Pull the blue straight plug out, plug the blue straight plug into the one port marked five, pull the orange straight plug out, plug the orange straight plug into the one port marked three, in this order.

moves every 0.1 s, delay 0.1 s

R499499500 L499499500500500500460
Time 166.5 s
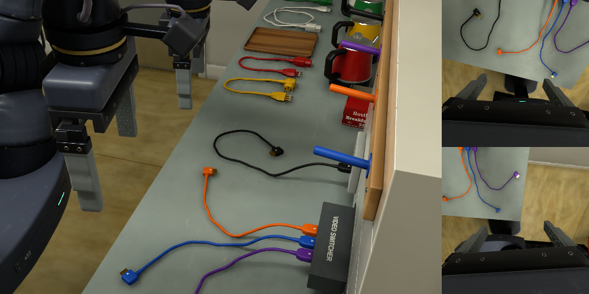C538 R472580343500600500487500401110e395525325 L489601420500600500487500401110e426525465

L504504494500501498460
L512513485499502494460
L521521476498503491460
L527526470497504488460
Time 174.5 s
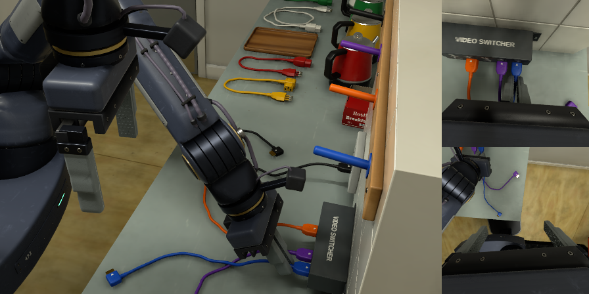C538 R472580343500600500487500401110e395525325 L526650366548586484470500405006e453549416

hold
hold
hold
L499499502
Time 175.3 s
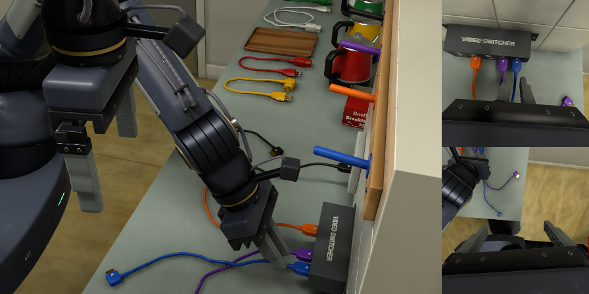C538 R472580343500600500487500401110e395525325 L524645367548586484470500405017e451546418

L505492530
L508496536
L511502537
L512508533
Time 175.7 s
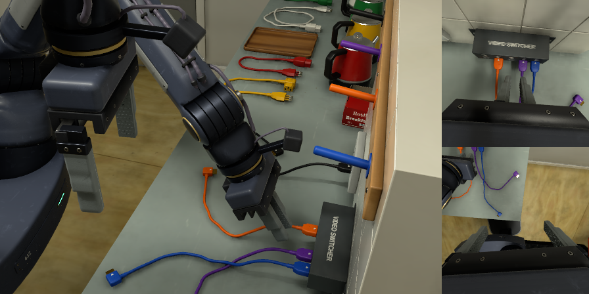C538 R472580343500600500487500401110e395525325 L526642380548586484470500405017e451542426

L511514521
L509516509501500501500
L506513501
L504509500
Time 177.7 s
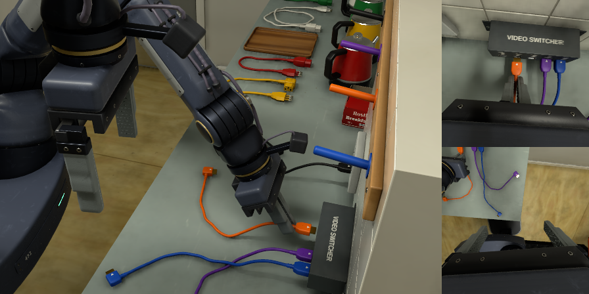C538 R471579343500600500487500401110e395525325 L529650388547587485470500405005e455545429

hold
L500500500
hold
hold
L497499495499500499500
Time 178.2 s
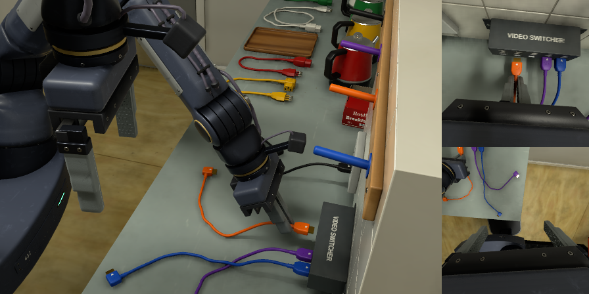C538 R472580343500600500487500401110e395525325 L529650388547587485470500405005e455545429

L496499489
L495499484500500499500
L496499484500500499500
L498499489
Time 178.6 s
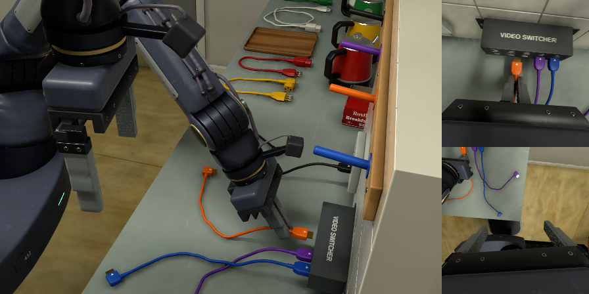C538 R472580343500600500487500401110e395525325 L528650384548586485470500405005e454545426

L500499496500500499500
hold
hold
hold
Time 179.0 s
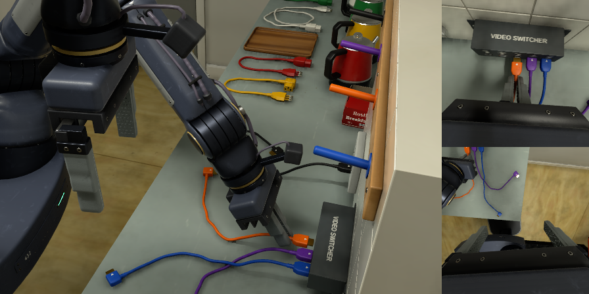C538 R472580343500600500487500401110e395525325 L527650381549586485470500405005e453545423

hold
L501499500
L503499499
L505500499
Le506503505
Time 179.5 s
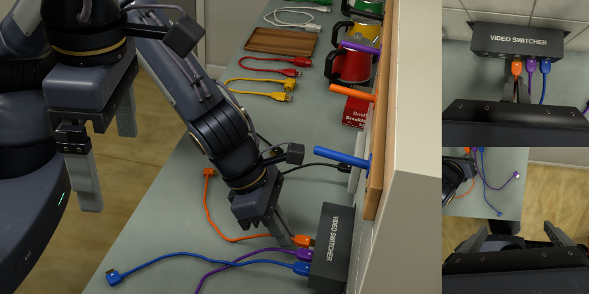C538 R472580343500600500487500401110e395525325 L529650380549586485470500405005e454546424

hold
hold
hold
L504498499
L507498498
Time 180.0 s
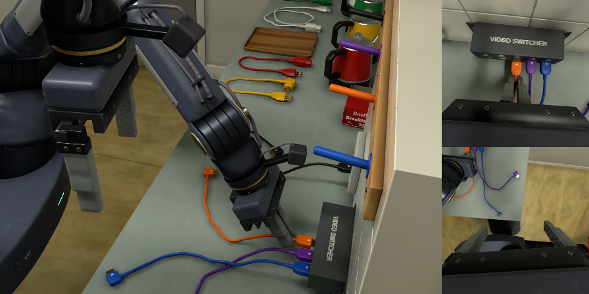C538 R472580343500600500487500401110e395525325 L529650380549586485470501405005e455547425

L510498498
L511497497
hold
L507497498
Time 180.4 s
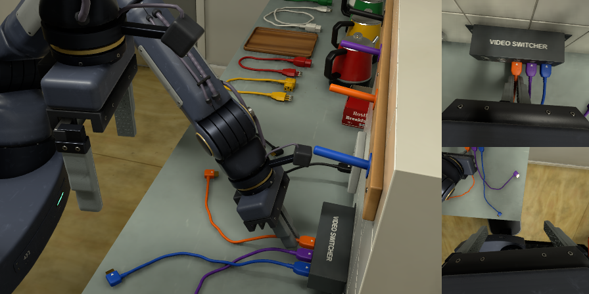C538 R471580343500600500487500401110e396525325 L530650380547587485470501405006e457548426

L502498500
L498498501
L496498501
hold
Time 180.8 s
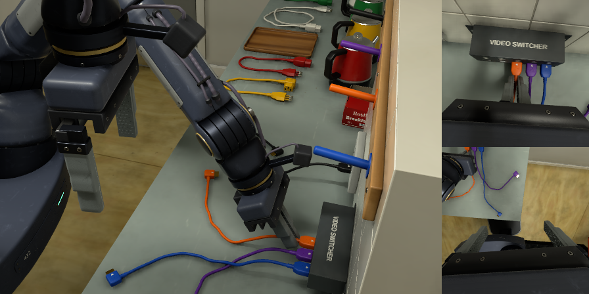C538 R472580343500600500487500401110e396525325 L530650380548586485470500405006e456547425

L497498501
hold
L497498501499500500512
hold
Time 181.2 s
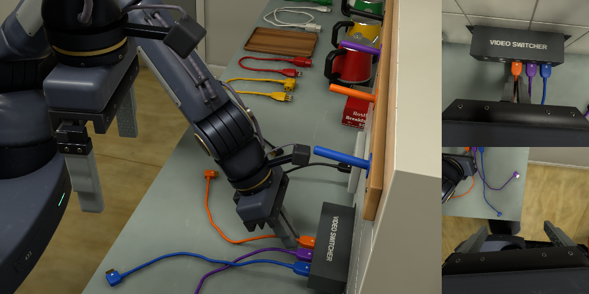C538 R472580343500600500487500401110e395525325 L530650380549586485470500405005e455547425

hold
hold
L498499501500500500500
hold
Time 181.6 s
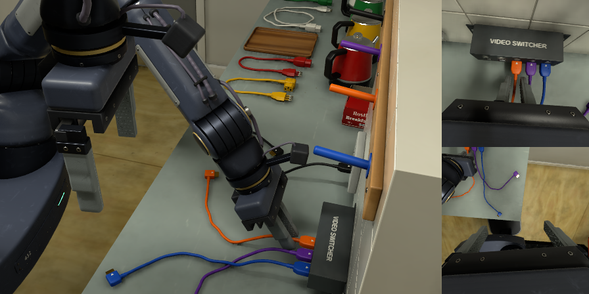C538 R471580343500600500487500401110e395525325 L529650380549586484470500405018e455547425

L499498501
L495490502
L490480503500500500526
L482469505
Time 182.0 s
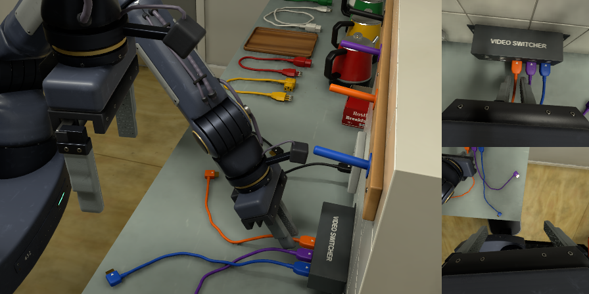C538 R472580343500600500487500401110e395525325 L529649380549586484470500405018e454546426

L476460508500500500537
L470460510
L469464510
L473474508
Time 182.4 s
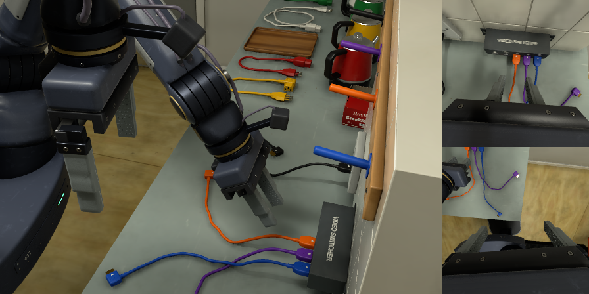C538 R472580343500600500487500401110e395525325 L520634383549586484469500405046e445536433

L480482507
L489491504
L495496502
hold
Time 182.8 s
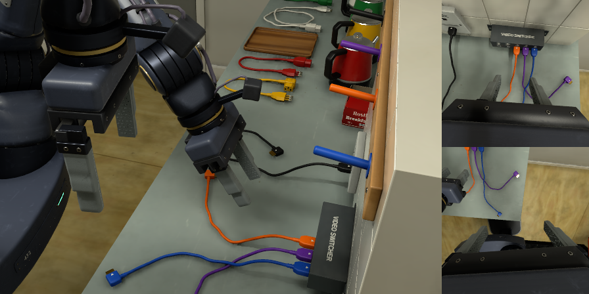C538 R472580343500600500487500401110e396525325 L512626386549586484469500405055e437530439

hold
hold
hold
hold
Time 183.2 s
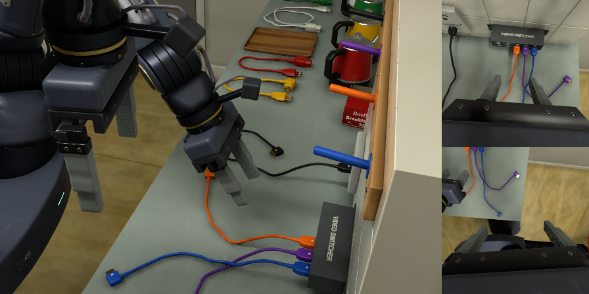C538 R472580343500600500487500401110e396525325 L512626386549586484469500405055e437530439

hold
hold
hold
hold
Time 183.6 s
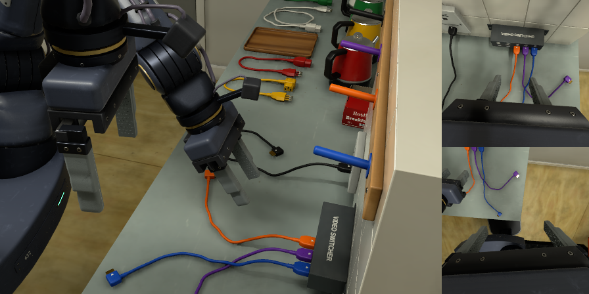C538 R472580343500600500487500401110e395525325 L512626386549586484469500405055e437530439

done
